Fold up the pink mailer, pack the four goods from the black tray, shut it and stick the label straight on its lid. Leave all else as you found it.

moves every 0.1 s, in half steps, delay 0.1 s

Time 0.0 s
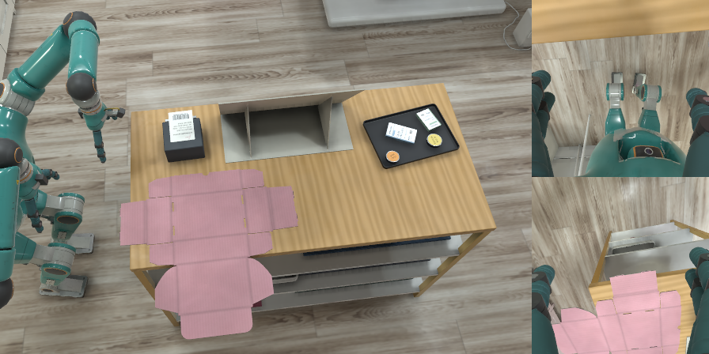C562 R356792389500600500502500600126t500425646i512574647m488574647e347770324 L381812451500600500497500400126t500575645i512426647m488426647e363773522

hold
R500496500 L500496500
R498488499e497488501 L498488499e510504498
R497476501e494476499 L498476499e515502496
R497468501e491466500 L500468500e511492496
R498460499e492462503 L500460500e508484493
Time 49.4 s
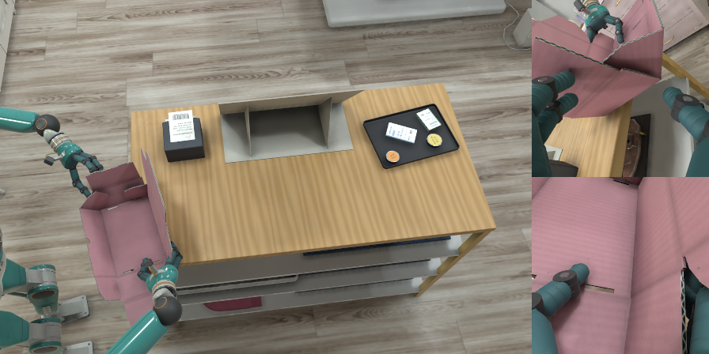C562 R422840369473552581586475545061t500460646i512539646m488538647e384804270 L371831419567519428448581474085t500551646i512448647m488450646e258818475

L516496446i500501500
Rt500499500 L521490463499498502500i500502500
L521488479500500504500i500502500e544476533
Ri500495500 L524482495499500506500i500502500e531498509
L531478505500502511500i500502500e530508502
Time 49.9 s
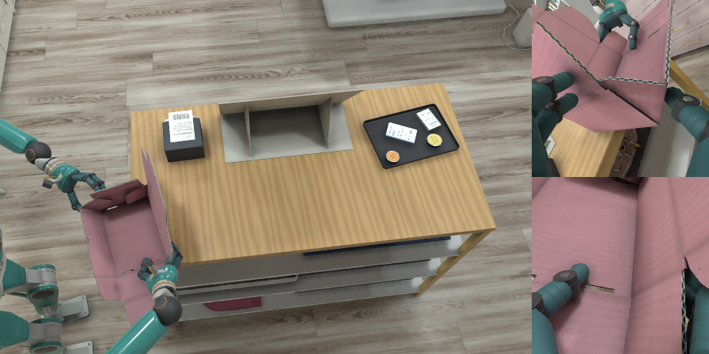C562 R422840369473552581586475544061t500460646i512539647m488538647e384804270 L375830407577513437453578459086t500552645i512448646m488450646e263817478

L538480508499502517500t500498500i500502500
L541486507498500523500
Rt500500501 L535494496496500523500t500496500i500502500
Ri500494500 L528500482495498520500i500502501
Ri500493499 L524508471495498522500t500495501
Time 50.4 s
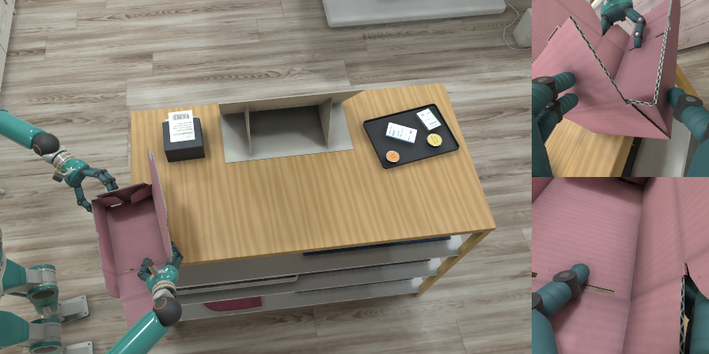C562 R423840369474552582587475543061t500461645i512540647m488538647e384804270 L382826407573524436441569458087t500554645i512450646m488450646e273820478

L524512467495498522500t500495501
Rt500499500i500492499 L524516467495500522500t500495501
L519518473498502519500t500495501i500499500
Ri500491499 L505518489512514512500t500494500m500505501
L489516504526528505500t500495500
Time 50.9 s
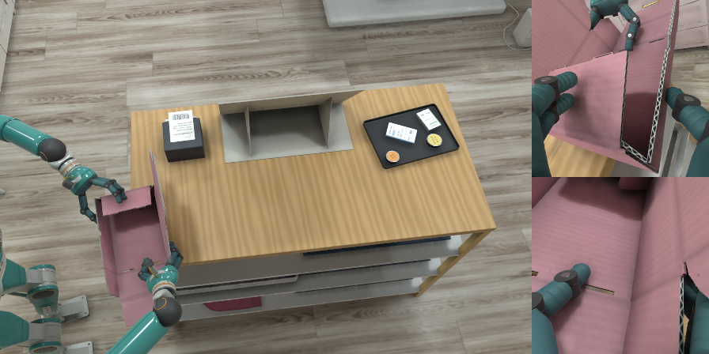C562 R423840369474552581587475543060t500462645i512540646m488538647e384804270 L387828399568533435430556455086t500552646i512451647m488446646e283826473

L482516512532536501500t500498500i500500499m500506502
L480516511535538500500t500498500i500503500m500509502
Ri500491500 L482512512535538500500t500498500i500504500
L486510511534538502500
Ri500491499 L493510515534538502500
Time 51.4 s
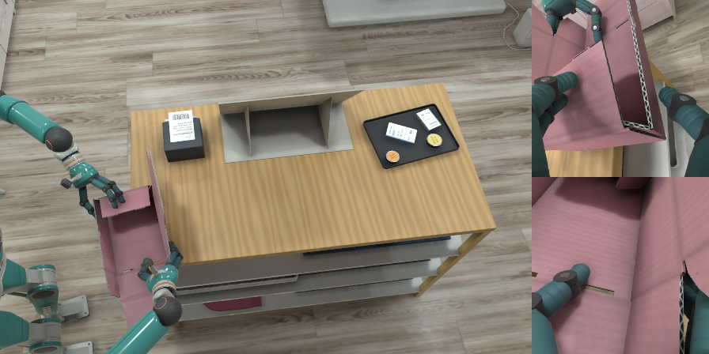C562 R423840369474552581586475544060t500461645i512539647m488538647e384804270 L383831402550552431424565493084t500547646i512452647m488440646e292812483

Rt500499501 L500508515532536501500
L500508509521524503500i500503500m500512501
Ri500491499
Rt500498501 L497508501m500510501
hold
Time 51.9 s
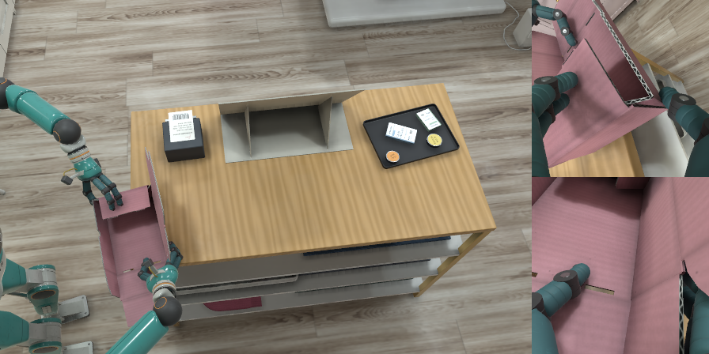C562 R422840369474552581586475544060t500461646i512539647m488538647e384804270 L382831404536566434427564523083t500547646i512452647m488441646e300805486

Ri500490498 L499508502505506504500
R499518497501500492500 L501506512516520503500
R499518497501500487500t500498500 L504504520528534501500
R497516497502500486500 L511502520535540500500t500497500
R497516497502502486500 L513502515538540499500t500498500m500510501
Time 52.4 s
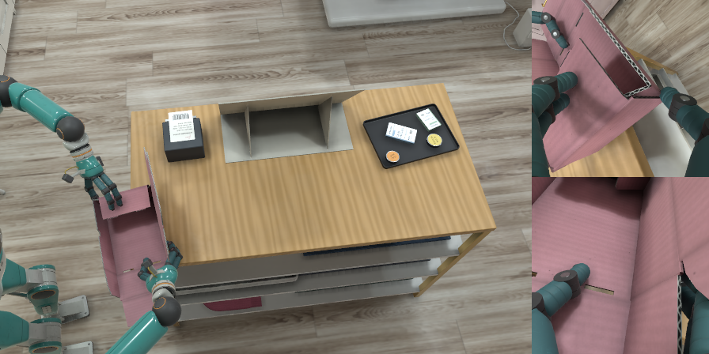C562 R422840369475552581585472544060t500461646i512538647m488538647e384804270 L383831407529572437431561538083t500547646i512451646m488442646e305802486

L517502512538538499500
R500518496501500492500 L518500508535536500500
L519502506535536500500
L518502504537536501500
L519504502539536502500m500504501
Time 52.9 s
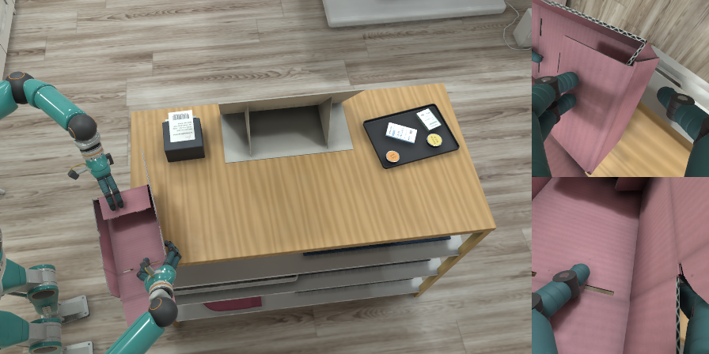C562 R422840369477552582585469543060t500461645i512539647m488538647e383804268 L387830410515588456453546576078t500545646i512452646m488448646e321794482

Rt500498501 L518506499537534501500t500498500i500505501m500505501
Ri500490498 L510514498525522502500t500497500i500506501m500506501
L502522496513508506500t500495500i500508501m500506501
R501520498i500489498 L497526497508502506500t500495500i500509501m500507501
Rt500498501 L496526498508500506500t500493499i500512500m500510500
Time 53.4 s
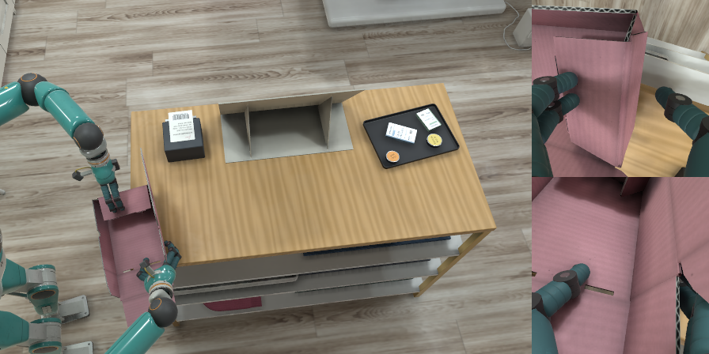C562 R422839369477552582585469543060t500461645i512539647m488538647e383804268 L390829410509596473473528592074t500543646i512452646m488451646e333790477

Lt500492499i500514500m500512500
Lt500492499i500515500m500513500
Lt500492499i500516500m500515500
Lt500492499i500518500m500516500
R504502502500500500500 L504502502500500500500t500492499i500519500m500517500
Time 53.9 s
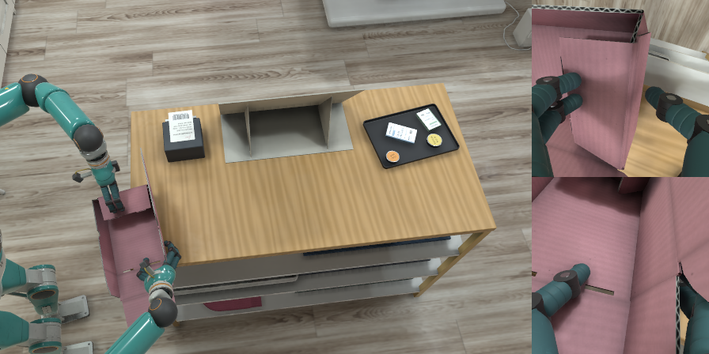C562 R422839369477552582585469543060t500461645i512539647m488538647e383804268 L390829409510596473473528592060t500532645i512456645m488455646e333790476

L503502503t500493498i500520499m500518499
Lt500492498i500519498m500517498
Lt500490498i500517498m500515498
Ri500497500 Lt500490498m500514498
R499510497i500498500 L496518505506500507500t500489498i500516498m500514499
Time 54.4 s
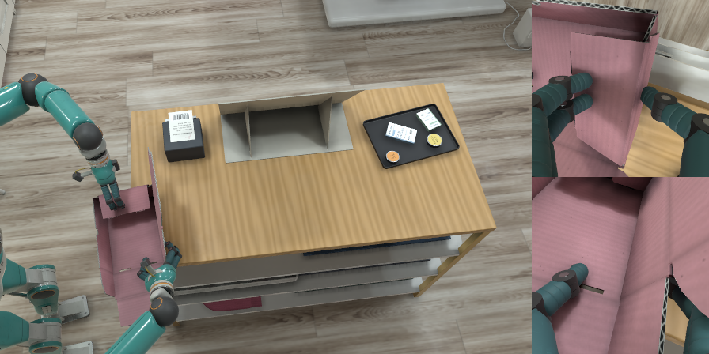C562 R422839369477552582585469543059t500459646i512532646m488538647e383804268 L391828409512595472473530591045t500527644i512466646m488465646e332790477

R497520497501500494500t500501500i500499500 L490532507512500512500t500489497m500513498
R498526495500500491500i500499500 L486544507516502514500t500489497
R500528496i500499500 L484548506516502514500i500516498m500514499
L484550506i500516498m500514499
Ri500497500 L485554504513502515500t500489497i500517498m500515499
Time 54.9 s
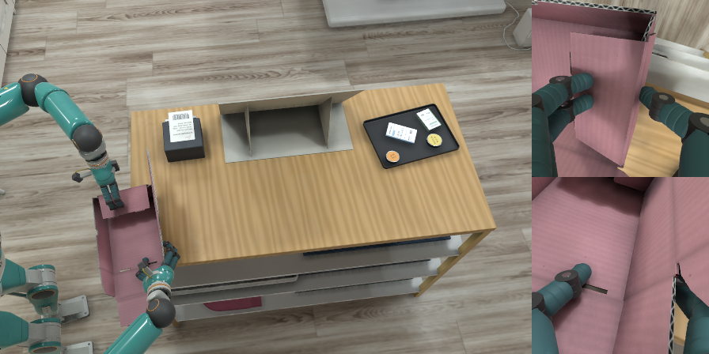C562 R421839369478552583584467543057t500463645i512537646m488538647e382804268 L391828409511596476473526593043t500526644i512466646m488466645e334789476

Rt500496500i500497500 L483556503515502515500t500488496i500518498m500516499
L480556504517502516500
R507526499t500495501 L480558504t500487496i500519498m500517499
L478560505519504517500t500486495i500520497m500518498
R505504502500500500500t500494501i500497500 L505504502500500500500t500485494
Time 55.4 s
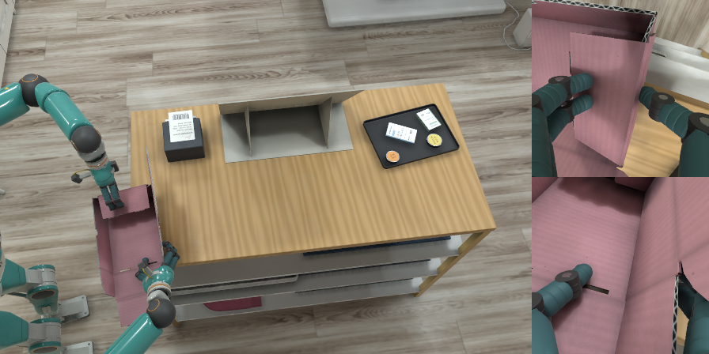C562 R421839369478551583584468543057t500464645i512537646m488538647e382805268 L390828409511597477472525593043t500526644i512466645m488466645e334789476

Ri500498500
Rt500493501 Lt500483494i500520496m500517497
Lt500486495i500517497m500512498
Ri500499500 Lt500487496i500516498m500510499
Lm500510499
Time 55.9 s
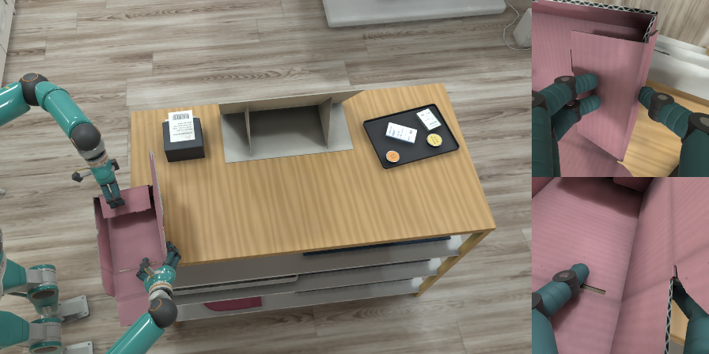C562 R422839369477551583585469543060t500460646i512536647m488538647e383805268 L391827409513596475472528592036t500525644i512471645m488473645e333789477

R500508500i500500501 L499510502504502506500t500489497i500512498m500507499
R500514500500500500500t500498500 L498510504504504506500t500499500i500503500m500500501
R500520500i500501500 L498510505504506506500t500507501i500496500m500494501
R498524499i500500499 L495510506503506508500t500510501i500494500m500492501
R498524499498500495500 L494510508503508508500t500510501i500495500m500492501
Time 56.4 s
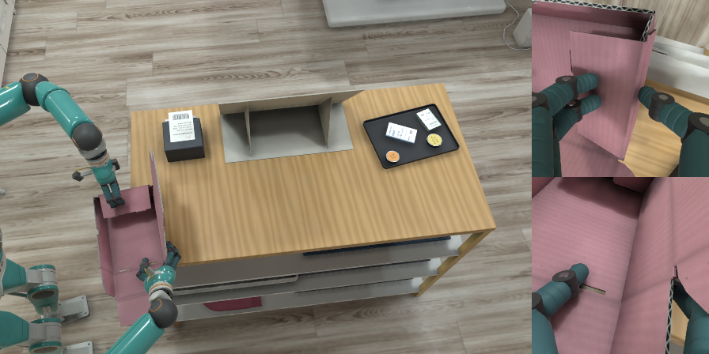C562 R422840369477551583585468543061t500460646i512538647m488538647e382805268 L391827410511596476473527593038t500526645i512470646m488473646e334788476

R500522500500500489500t500497501 L494508508503510508500t500505500i500496500m500494501
R500520500502500486500t500497501 L496506509503508508500m500496501
R498518499502502481500i500498500 L497506507501508507500
Li500501500
R502520501500500489500i500497500 L497506501i500502500m500501501
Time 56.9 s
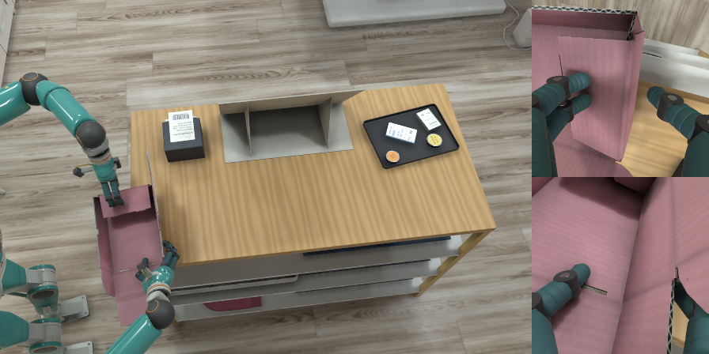C562 R421839369480551584583463542060t500462645i512539647m488538647e381806266 L391826412506597476478524594055t500535645i512463646m488463646e335788476

Li500503501
R504522502 L497506501500502504500m500502501
Rt500496501 Li500504500m500503500
Rt500495501i500496499 Li500504500m500503500
Lm500504500
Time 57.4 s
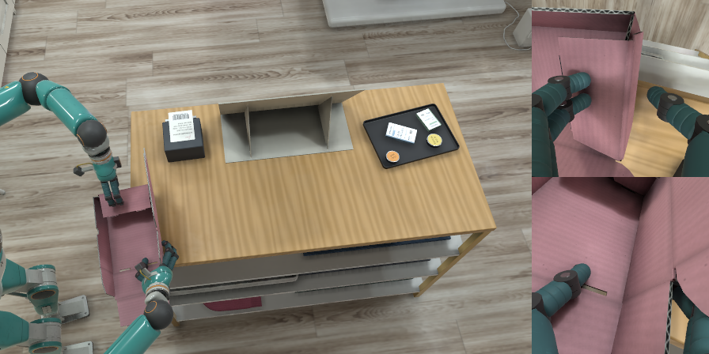C562 R421839369480550584582462542059t500462645i512539647m488538647e381806266 L390826412505597476478524594055t500535645i512464647m488463647e335787476

Li500504500
Li500504500m500504500
Li500504500m500504500
hold
Ri500496500 Li500504499m500505499
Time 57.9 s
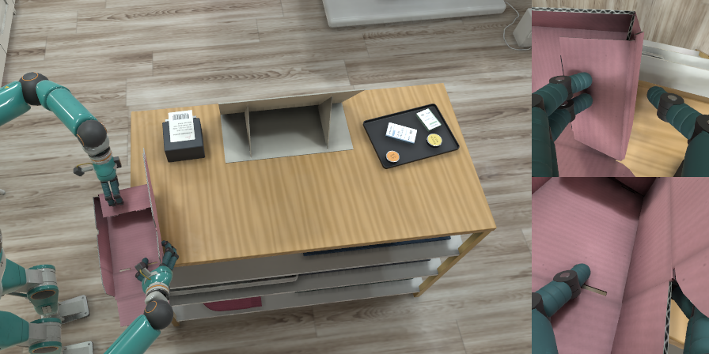C562 R421839369480550584582462542059t500462645i512538646m488538647e381806266 L391826412505597476478525594053t500535645i512465647m488464647e335787476

hold
Li500504499
Li500504500
Lm500504500
Rt500495502 L498514499
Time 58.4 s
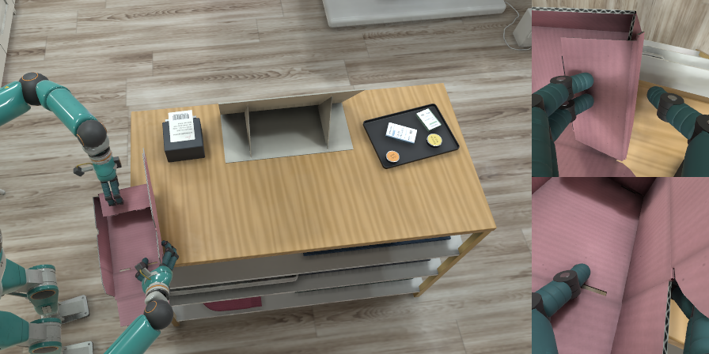C562 R421839369480550584582462542059t500462645i512538647m488538647e381806266 L391826411505597476478525594052t500535645i512466646m488466646e335788476

L497524497i500503500
L495530498503502503500
L491536500506502505500
Rt500494501 L489542504510502507500
L486546507512502508500i500502501
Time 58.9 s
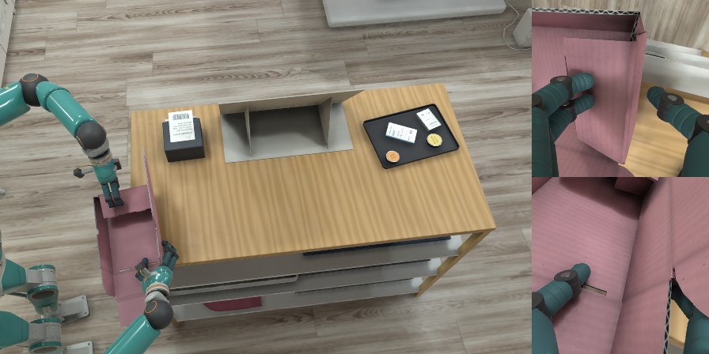C562 R421839369480550584582462543059t500462646i512538647m488538647e381806266 L391827411506597476479525594052t500535645i512467646m488466646e335788476

L488548508513502510500
Li500503502m500504502
Rt500494500 Lm500505502
Li500504503m500506502
Lt500502500i500502503m500504503
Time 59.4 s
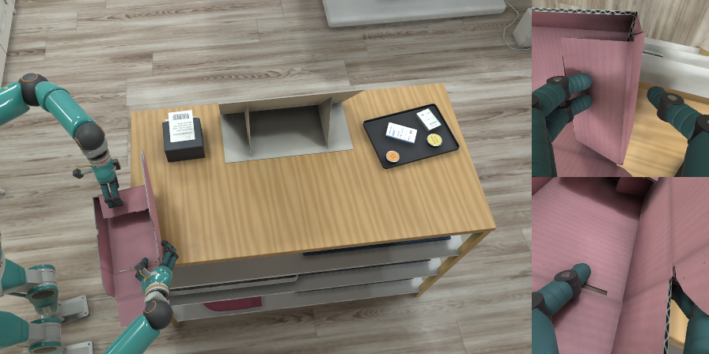C562 R421839369480550584582461543059t500462646i512538647m488538647e381806266 L390828411507597477479524595054t500535645i512465645m488464645e334788476

Ri500495499 L490538502510502511500t500511500i500493503m500495503
Rt500493501 L494524499509502510500t500512500i500489503m500491503
R504524502500502496500 L491514496505500509500i500488502m500490502
R503522499502502495500 L485502493502494505500i500492501m500493501
R503522499507502494500 L478496495499480502500i500495500
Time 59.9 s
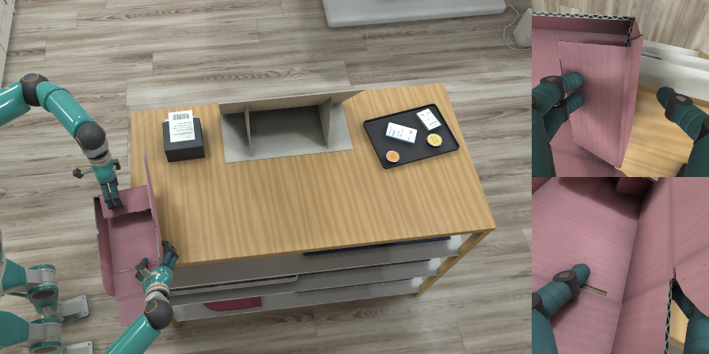C562 R421839369480550584582462542060t500461645i512538646m488538647e381806266 L389828411506597477477524594074t500546645i512454648m488454648e334789476

R503524499509500495500 L470498493496462500500
R503524499511500496500 L467502490495450498500i500502499
R501524498511502496500 L468506488495442496500i500503499m500501500
R501524498511502496500t500495502 L472508483495436496500i500503499m500502499
R501524498509502495500 L476508480497432497500i500502499m500503499
